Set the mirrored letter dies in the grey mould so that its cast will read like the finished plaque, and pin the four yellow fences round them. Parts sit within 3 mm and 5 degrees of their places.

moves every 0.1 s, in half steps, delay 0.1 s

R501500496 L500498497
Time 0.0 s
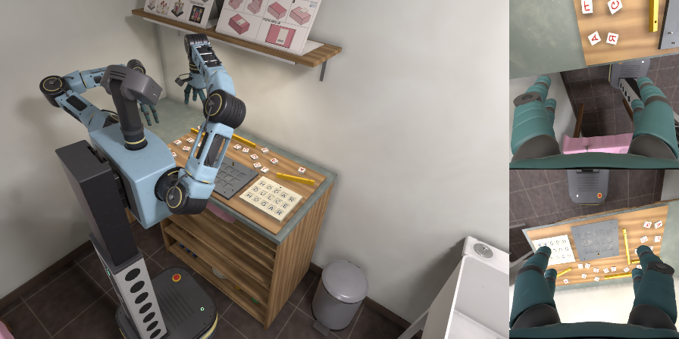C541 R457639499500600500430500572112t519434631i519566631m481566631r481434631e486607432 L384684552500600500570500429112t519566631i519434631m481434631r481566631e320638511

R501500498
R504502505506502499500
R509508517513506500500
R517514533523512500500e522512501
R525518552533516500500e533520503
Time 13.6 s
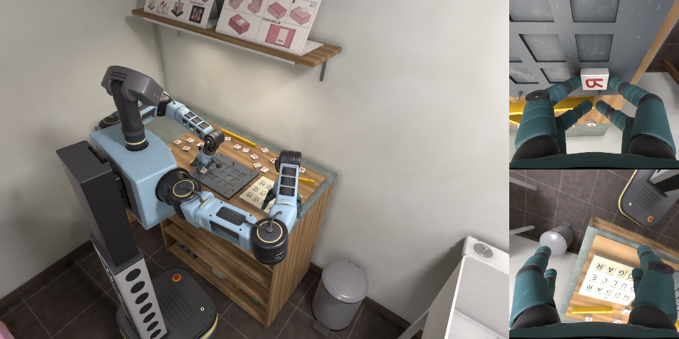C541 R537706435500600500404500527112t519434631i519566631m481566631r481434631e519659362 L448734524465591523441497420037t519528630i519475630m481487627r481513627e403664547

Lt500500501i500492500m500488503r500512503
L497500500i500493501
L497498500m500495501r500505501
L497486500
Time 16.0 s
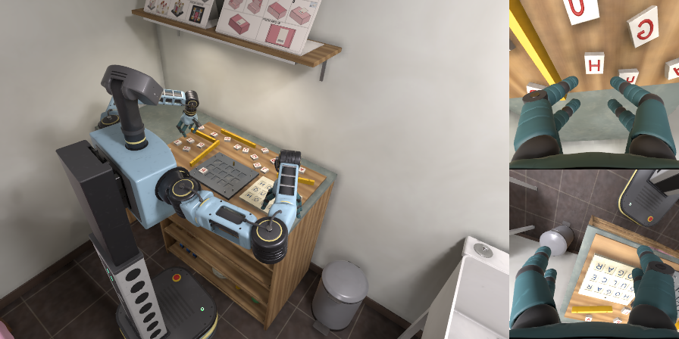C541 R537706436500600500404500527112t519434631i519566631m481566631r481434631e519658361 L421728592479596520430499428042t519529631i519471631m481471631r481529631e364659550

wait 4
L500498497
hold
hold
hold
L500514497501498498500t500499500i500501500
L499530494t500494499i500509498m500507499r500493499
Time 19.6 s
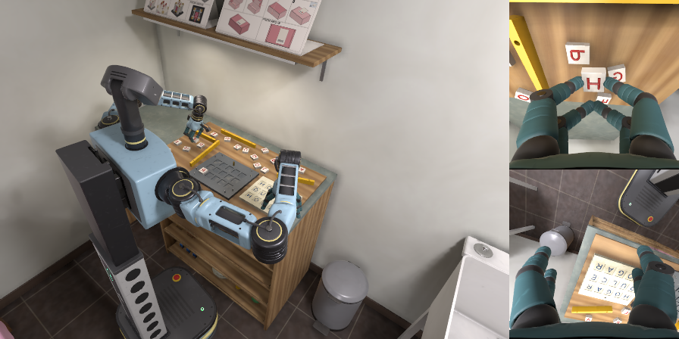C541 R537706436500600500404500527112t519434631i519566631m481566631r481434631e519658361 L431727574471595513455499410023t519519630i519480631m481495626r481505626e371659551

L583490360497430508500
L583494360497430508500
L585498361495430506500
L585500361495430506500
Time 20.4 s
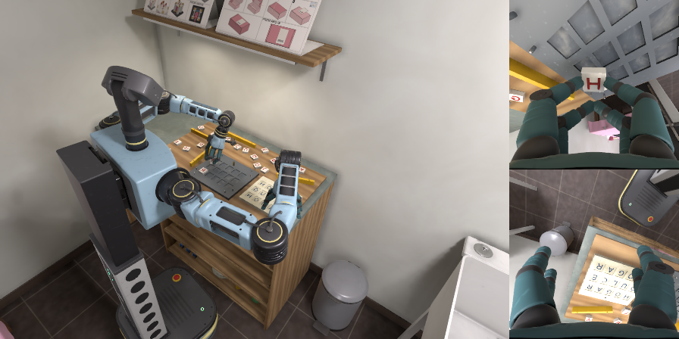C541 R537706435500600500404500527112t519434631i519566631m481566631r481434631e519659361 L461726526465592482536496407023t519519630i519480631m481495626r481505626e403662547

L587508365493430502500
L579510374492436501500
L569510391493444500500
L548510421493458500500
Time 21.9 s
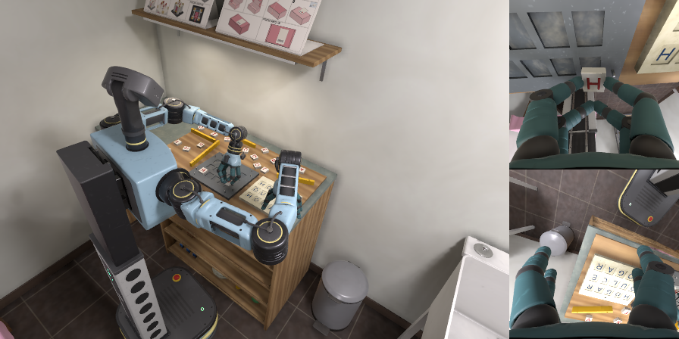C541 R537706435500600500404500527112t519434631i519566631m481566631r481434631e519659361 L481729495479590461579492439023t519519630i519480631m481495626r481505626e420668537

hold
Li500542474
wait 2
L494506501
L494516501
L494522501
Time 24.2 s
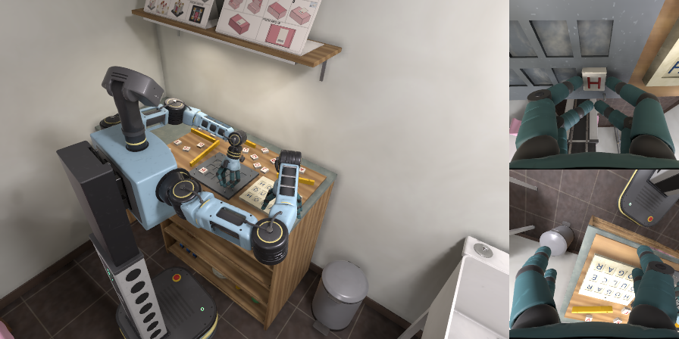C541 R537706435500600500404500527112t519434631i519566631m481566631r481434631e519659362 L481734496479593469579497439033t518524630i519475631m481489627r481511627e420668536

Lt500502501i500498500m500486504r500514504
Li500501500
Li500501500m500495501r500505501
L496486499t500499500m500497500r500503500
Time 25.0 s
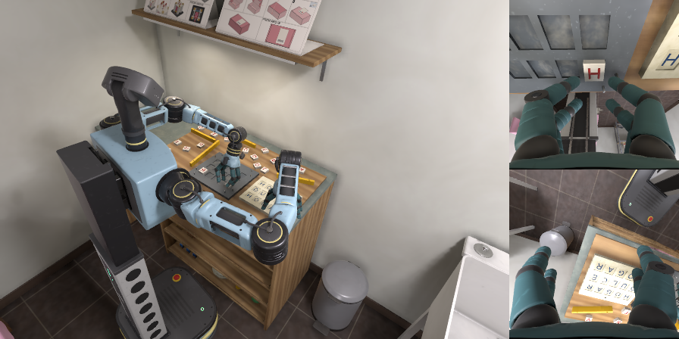C541 R537706435500600500404500527112t519434631i519566631m481566631r481434631e519659362 L480729495479593469579497439037t518526631i519473631m481474631r481526631e420666537

L498442499
L497462500
L497480500
hold
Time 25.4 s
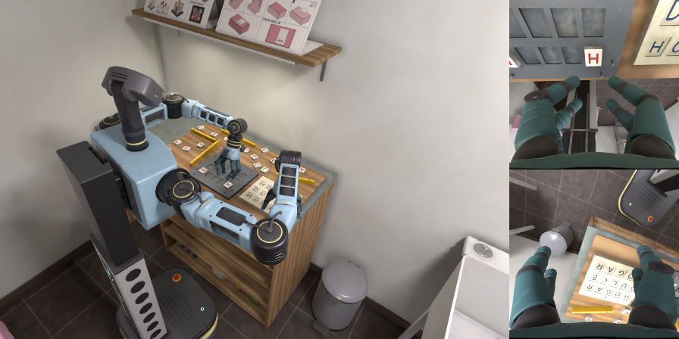C541 R537706435500600500404500527112t519434631i519566631m481566631r481434631e519659362 L481720496479593469579497439037t518526631i519473631m481474631r481526631e420661538

hold
hold
B501500496
B503501483
B506503465
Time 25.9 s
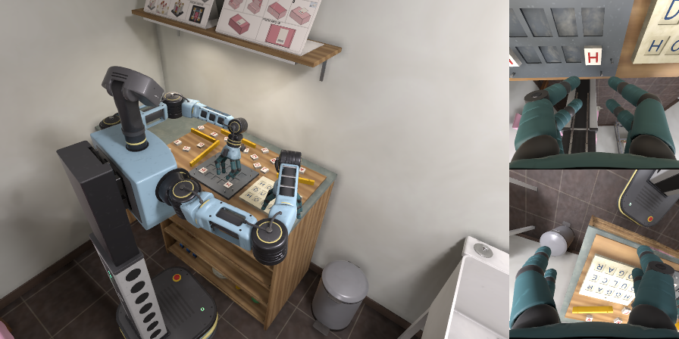C541 R537706434500600500404500527112t519434631i519566631m481566631r481434631e519659361 L481719495479593469579497439037t518526631i519473631m481474631r481526631e420661538

B509504450
B512505440
B513505436
B512505438
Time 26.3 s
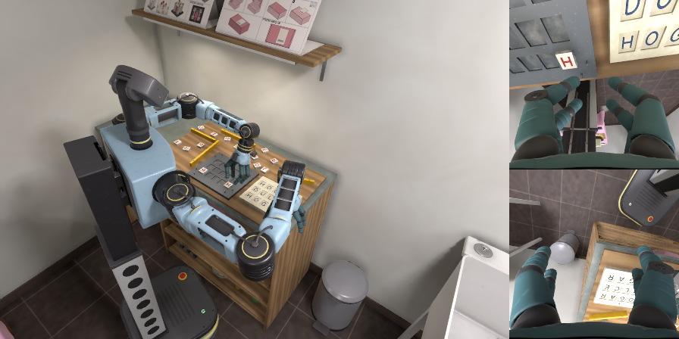C541 R539706416500600500410500544112t519434631i519566631m481566631r481434631e507659347 L494719486474593473567497426037t518526631i519473631m481474631r481526631e442661538

B510504446
B507503460
B504501478
hold
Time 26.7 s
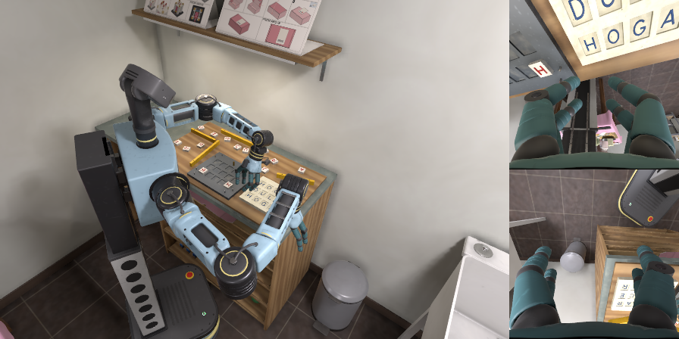C541 R538706403500600500416500555112t519434631i519566631m481566631r481434631e498659339 L502719478471593477557498418037t518526631i519473631m481474631r481526631e455661537

hold
hold
L497498500
hold
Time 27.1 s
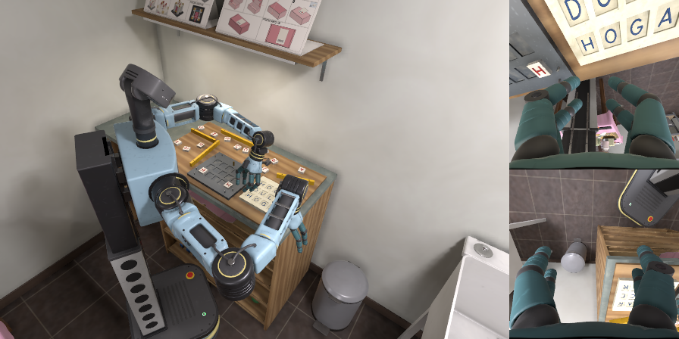C541 R538706403500600500416500555112t519434631i519566631m481566631r481434631e498659338 L502719478471593477557497418037t518526631i519473631m481474631r481526631e457661536

hold
L498498509500494500500
L503496520500482500500
L512496547501456498500
L520496576501428498500
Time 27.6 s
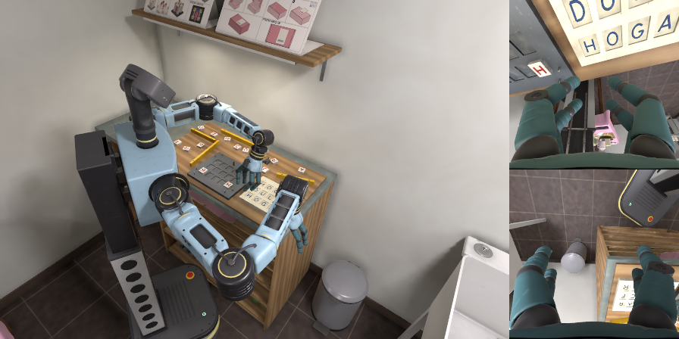C541 R538706403500600500416500555112t519434631i519566631m481566631r481434631e498659338 L503719479472593475562498422037t518526631i519473631m481474631r481526631e456661537

L531498604504402498500
L536500624503384500500
L540502635503374500500
L542502639504372501500
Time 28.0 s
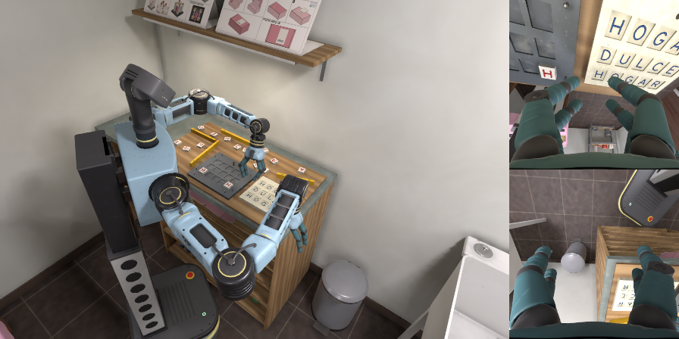C541 R538706403500600500416500555112t519434631i519566631m481566631r481434631e498659338 L509719497491593465595498469037t518526631i519473631m481474631r481526631e447660548

L542504641504372501500
L543508644506372502500e452488529
L542510649503370502500e464484520
L542514651503370502500e479488511
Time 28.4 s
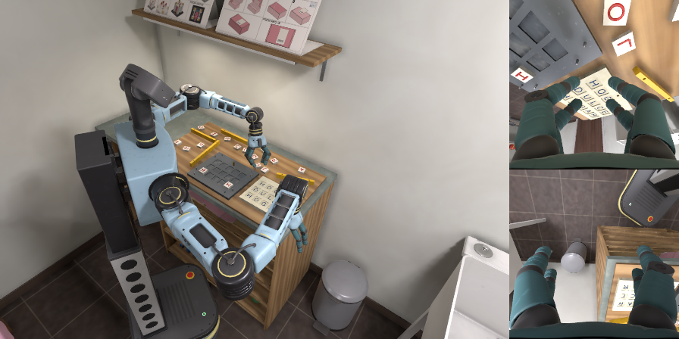C541 R538706403500600500416500555112t519434631i519566631m481566631r481434631e497659338 L517720522516594471589499545037t518526631i519473631m481474631r481526631e435659556

L540516655503370502500
L538520653503370502500
L535520654502372504500
L532522651502376504500
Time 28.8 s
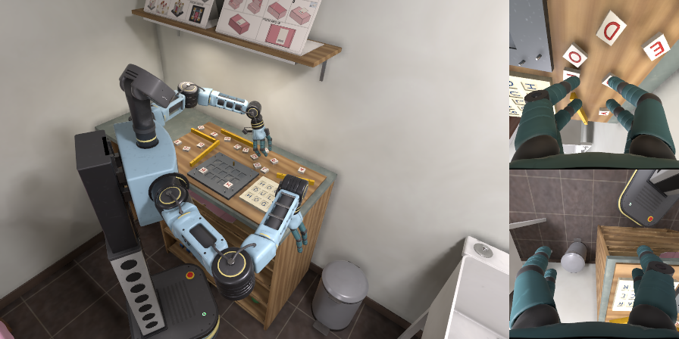C541 R538706403500600500416500555112t519434631i519566631m481566631r481434631e498659338 L525723549529595490532500595037t518526631i519473631m481474631r481526631e433658557

L526522634502390504500
L520522609503408502500
L512516570503438500500
L506512538503466500500
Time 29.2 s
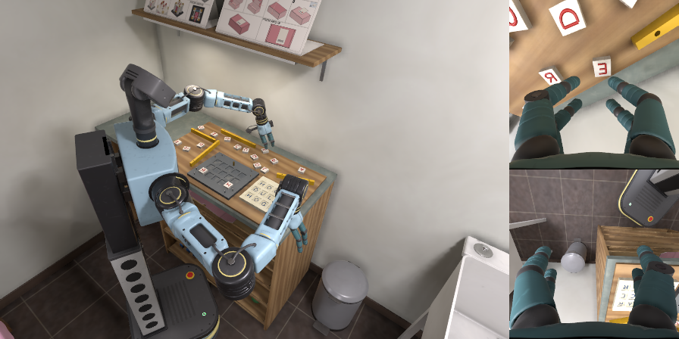C541 R538706403500600500416500555112t519434631i519566631m481566631r481434631e498659338 L530727573527596509466501594037t518526631i519473631m481474631r481526631e441660552

L502506514
hold
hold
hold
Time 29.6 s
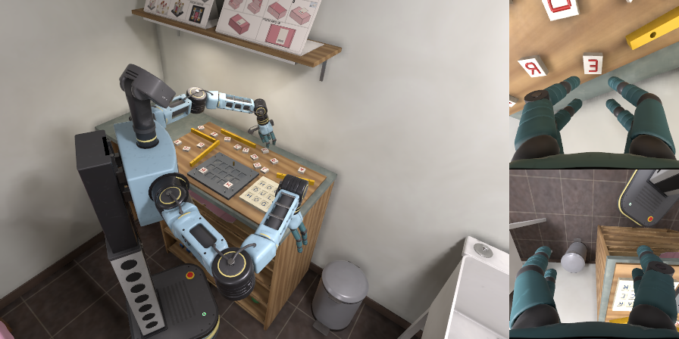C541 R538706403500600500416500555112t519434631i519566631m481566631r481434631e497659338 L531728575527596512460500592037t518526631i519473631m481474631r481526631e442661551

hold
hold
L497498498
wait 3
L497516498
L495532496
L495544496500498500500
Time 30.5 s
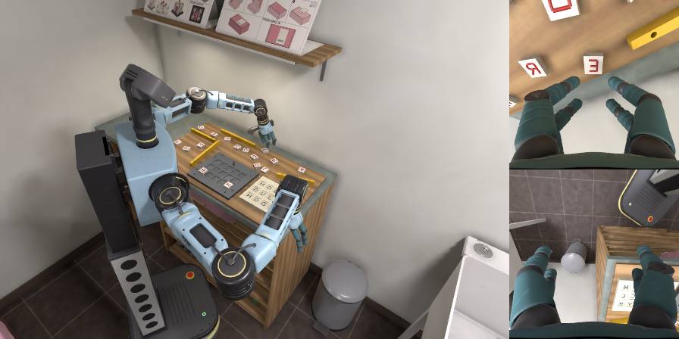C541 R538706403500600500416500555112t519434631i519566631m481566631r481434631e497659338 L531729575527596512461500592037t518526631i519473631m481474631r481526631e442661551

L495544496
L497536498
L497524498
L497512498
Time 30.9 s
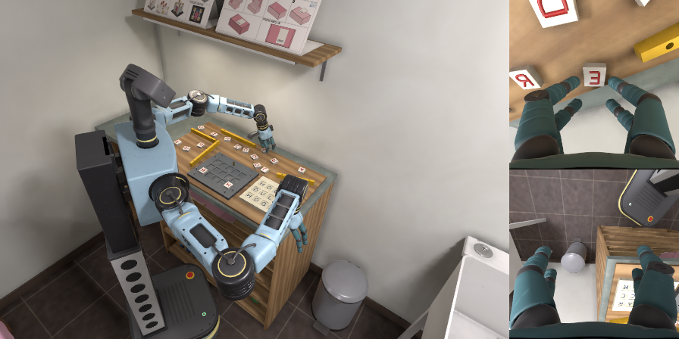C541 R538706403500600500416500555112t519434631i519566631m481566631r481434631e498659338 L530736574526596512460500592037t518526631i519473631m481474631r481526631e443665551

hold
hold
hold
Lt500494500i500506500m500506500r500495500
Lt500496499i500504499m500504499r500497499
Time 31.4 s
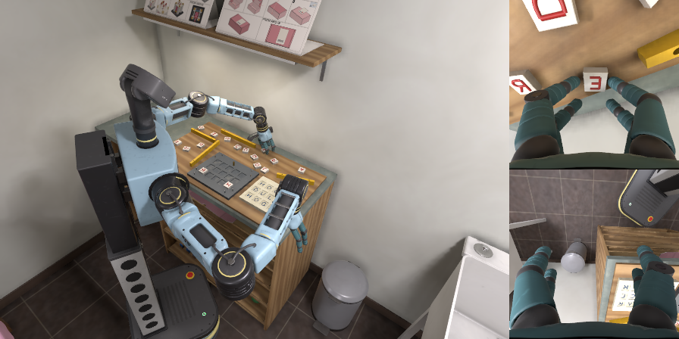C541 R538706403500600500416500555112t519434631i519566631m481566631r481434631e497659338 L530738574526596512460500592037t518526631i519473631m481474631r481526631e443665550

Lt500488496i500518494m500517495r500483495
L497498500t500495500i500505500m500504500r500496500
Lt500502501i500499501m500502501r500498501
Lm500500503r500501503
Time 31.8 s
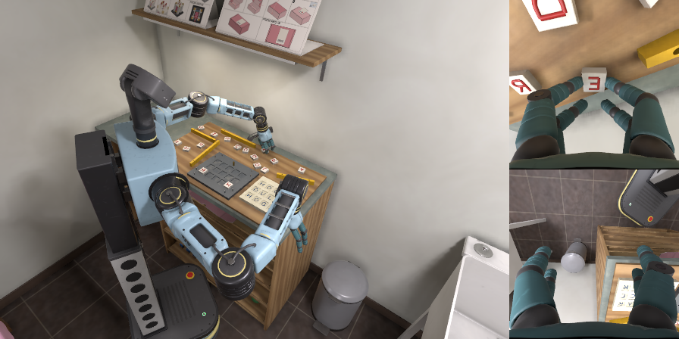C541 R538706403500600500416500555112t519434631i519566631m481566631r481434631e497659338 L530738574526596512460500592026t518521630i519479630m481485629r481516629e443665550

Lr500498501
hold
Lt500490497i500515495m500512495r500488495
Lt500479492i500530487m500526486r500474487
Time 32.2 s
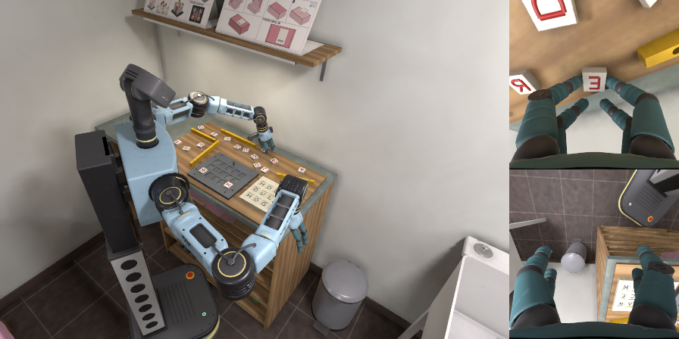C541 R538706403500600500416500555112t519434631i519566631m481566631r481434631e497659338 L530738574526596512460500592030t518523631i519477631m481485631r481516631e443665550

Lt500498500i500503499m500503499r500499500
Lt500489496i500519493m500511495r500490496
Lt500479491i500533483m500522486r500479487
Lt500473486i500540476m500530478r500470479
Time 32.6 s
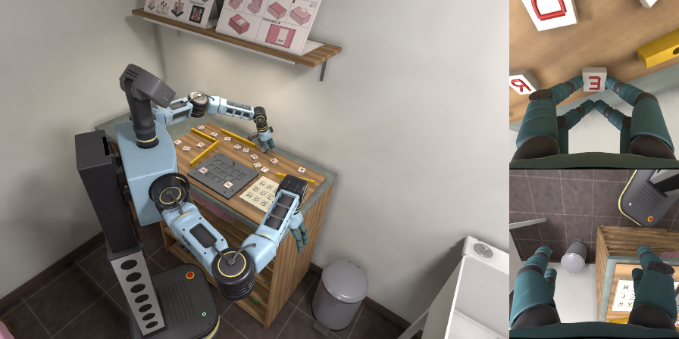C541 R538706403500600500416500555112t519434631i519566631m481566631r481434631e497659338 L530738574526596512460500592025t518521631i519480631m481495628r481507628e443665550

Lt500474487m500528479r500472480
L496486499498502499500i500540476m500528480
L492472497498506499500t500475488r500472480
L480454487501520498500i500541475m500528479
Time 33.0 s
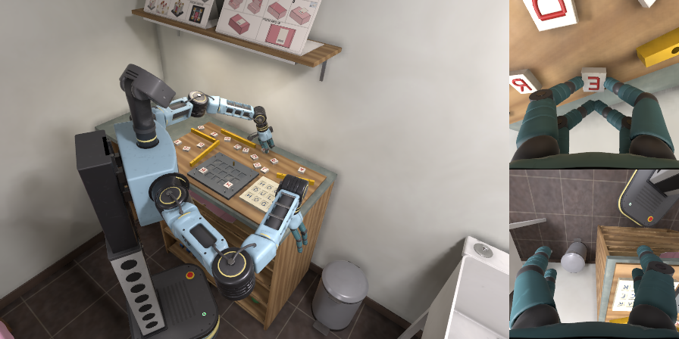C541 R538706403500600500416500555112t519434631i519566631m481566631r481434631e497659338 L530736574527596511461500592023t518519629i519480631m481496627r481506627e442665551

L464446475502538497500
L436450456502568497500
L412458437501594496500e394476552
L393472425502612494500e385488548
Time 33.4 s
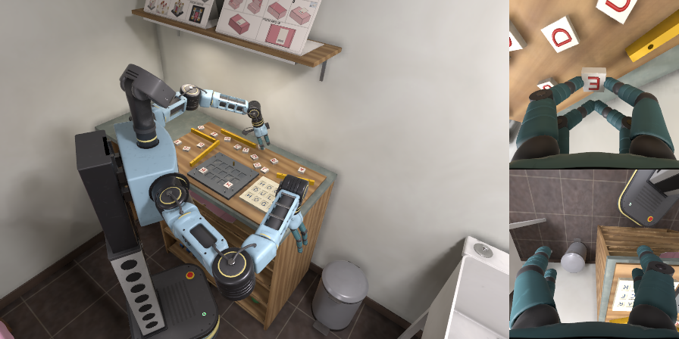C541 R538706403499600500416500555112t519434631i519566631m481566631r481434631e497659338 L524729569530595505486499599023t518519630i519480631m481496627r481506627e434660557

L384482421500622493500e385500538
L380490420499626492500e394510527
L377494420498628493500e407510516
L375498423495628494500
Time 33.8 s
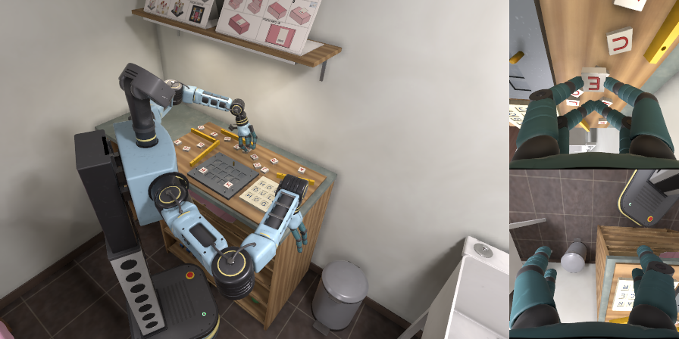C541 R537706403500600500416500555112t519434631i519566631m481566631r481434631e498659338 L501725554530594481562496578023t518519630i519480631m481496627r481506627e410659565

L373502425494628495500
L372504427491628495500
L373506429491628495500
L375508433490628497500
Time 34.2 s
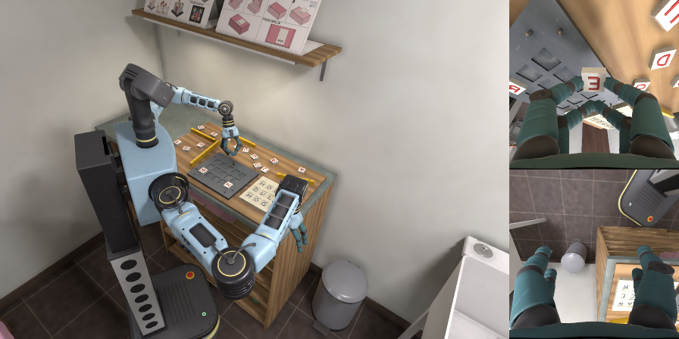C541 R538706403500600500416500555112t519434631i519566631m481566631r481434631e498659338 L482726542514592464597495524023t518519630i519480631m481496627r481506627e400661565

L379510437491624498500
L393512445492608501500
L412512457493588502500
L442510473495558504500
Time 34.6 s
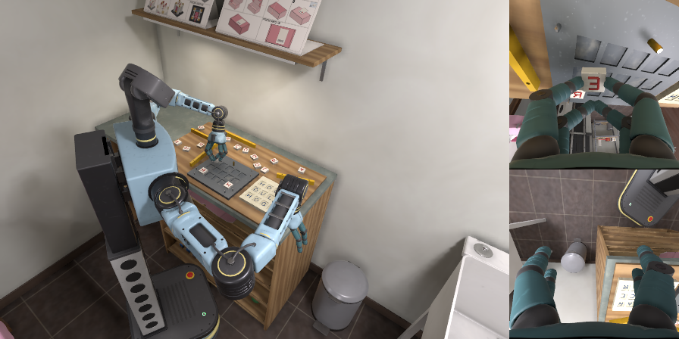C541 R538706403500600500416500555112t519434631i519566631m481566631r481434631e498659338 L462728532488591459590493457023t518519630i519480631m481496627r481506627e395663565

L467508484496534502500e506498502
Le509494502
L494502498
hold
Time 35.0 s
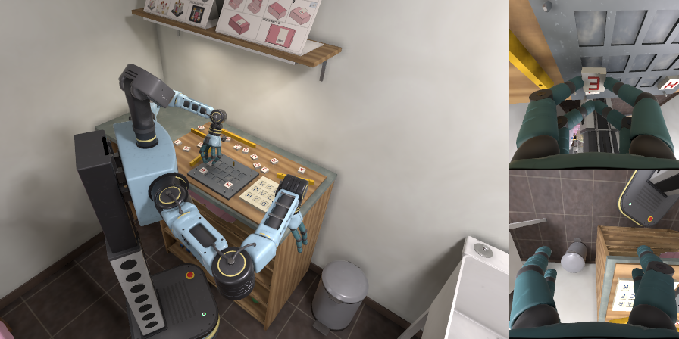C541 R538706403500600500416500555112t519434631i519566631m481566631r481434631e498659338 L456729529479590461579492439023t518519630i519480631m481496627r481506627e395663565

hold
Lt500476489
L498500499
L498508499
L497516500501498498500
L497520500
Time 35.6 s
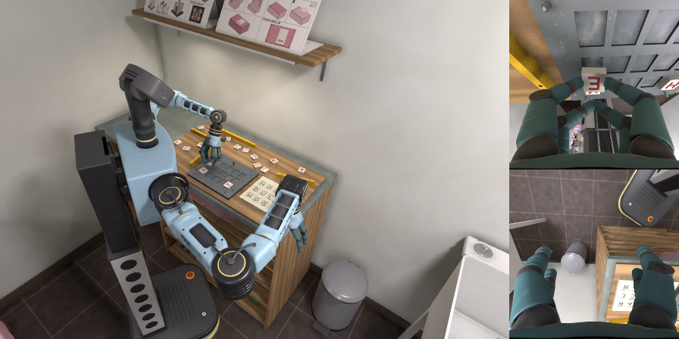C541 R538706403500600500416500555112t519434631i519566631m481566631r481434631e498659338 L456730529478590461579493439023t518519630i519480631m481496627r481506627e395663565

L497520500
L498516499
L500512500
L499506504
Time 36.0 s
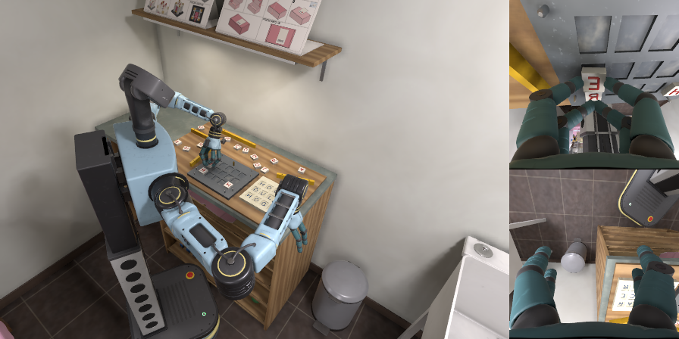C541 R538706403500600500416500555112t519434631i519566631m481566631r481434631e498659338 L456733529479590461580492440023t518519630i519480631m481496627r481506627e395663565

L498504506
L496500505
hold
hold
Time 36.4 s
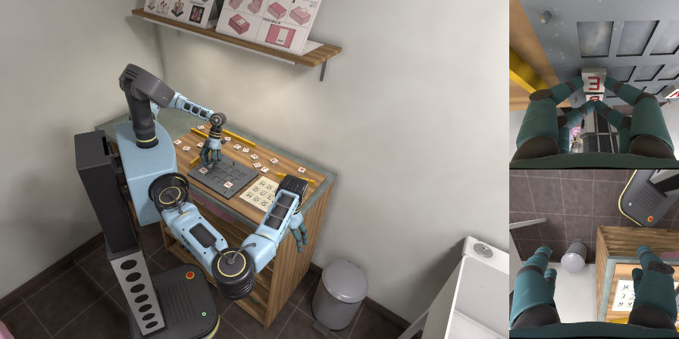C541 R538706403500600500416500555112t519434631i519566631m481566631r481434631e498659338 L456734530479590461580492440023t518519630i519480631m481496627r481506627e395664565

hold
hold
L498500499506500502500t500481493i500533483m500522486r500478486
L500502497512500501500t500493498i500512496m500508496r500492496
L498502496514500501500t500501500i500499500m500499500r500501500
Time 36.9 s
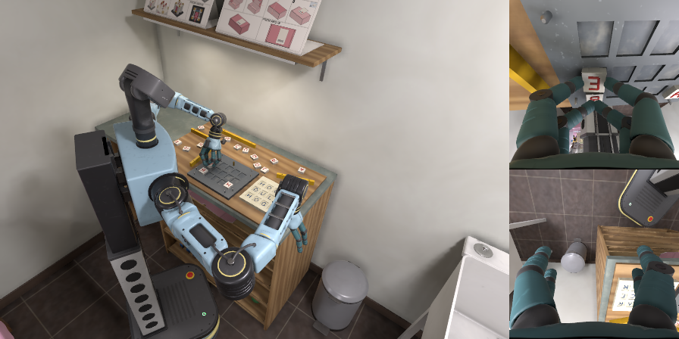C541 R538706403500600500416500555112t519434631i519566631m481566631r481434631e498659338 L456734530479590463580494440024t518519630i519480631m481496627r481506627e395664565

L498502496511500499500t500503500i500497500m500497500r500503500
L498502496507500498500t500504500i500495500m500495500r500505500
Lt500508500i500493500m500484502r500514502
Lt500508501i500492500m500483503r500515503
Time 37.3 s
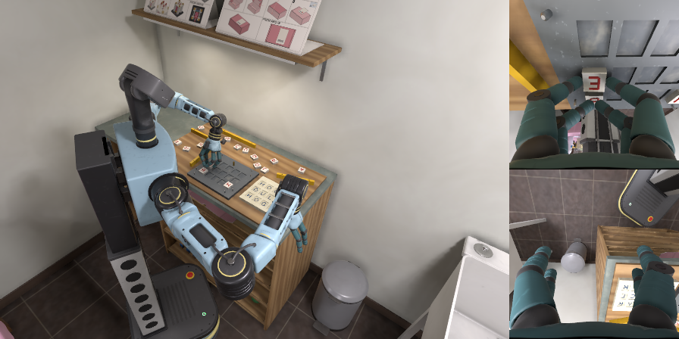C541 R538706403500600500416500555112t519434631i519566631m481566631r481434631e498659338 L456735530479593468579497439031t518523630i519477631m481492628r481510628e396663565

Lt500503501i500492500m500485503r500514503
Lt500499501m500491502
L497498500i500495500m500495501r500505501
L497486500
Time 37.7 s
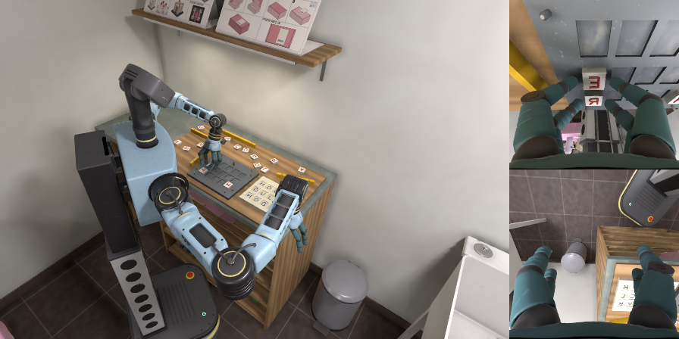C541 R538706403500600500416500555112t519434631i519566631m481566631r481434631e498659338 L456735530479593469579497439042t518527631i519469631m481475631r481525631e396663565

L494472501i500499501
L482454507502496501500i500504501m500499500r500501500
L465442513502494501500i500506500
L439442526503490500500i500505500
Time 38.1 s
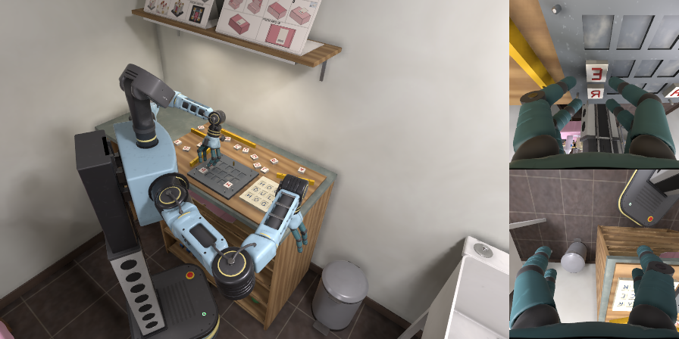C541 R538706403500600500416500555112t519434631i519566631m481566631r481434631e498659338 L455729530480593469580498440041t518527631i519469631m481474631r481526631e394663565

L414450540503486500500
L394466549503482500500
L382482555504480501500
L378494557504478501500
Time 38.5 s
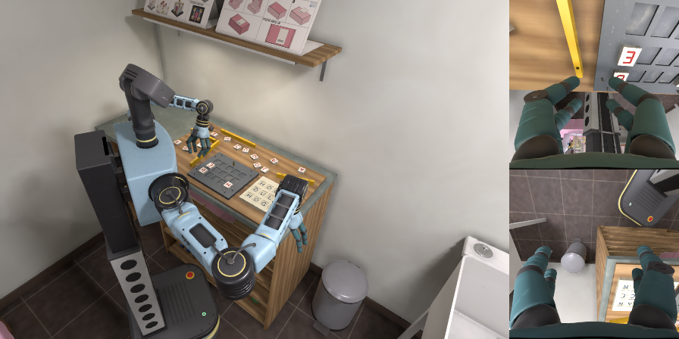C541 R537706403500600500416500555112t519434631i519566631m481566631r481434631e498659338 L440721537484594469585498448038t518527631i519473631m481474631r481526631e376663561

L375500557504478501500e376522415
L375506557506478502500
L375514557506480502500
L376520559506480502500
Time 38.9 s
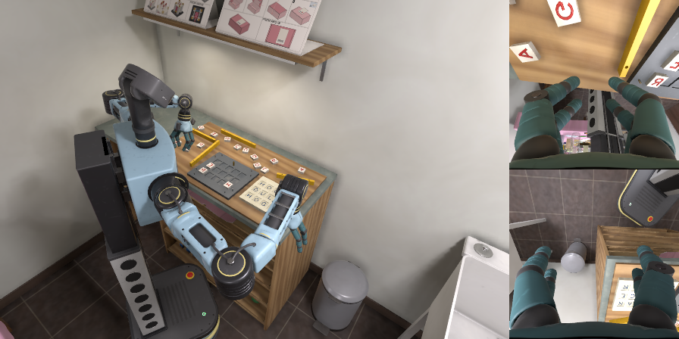C541 R537706403500600500416500555112t519434631i519566631m481566631r481434631e498659339 L419722548488595470591498460038t518527631i519473631m481474631r481526631e354666547

L380522557506480502500e438500417
L397524549506484502500e456486436
L418524538504488501500e469482451
L446522524503492502500
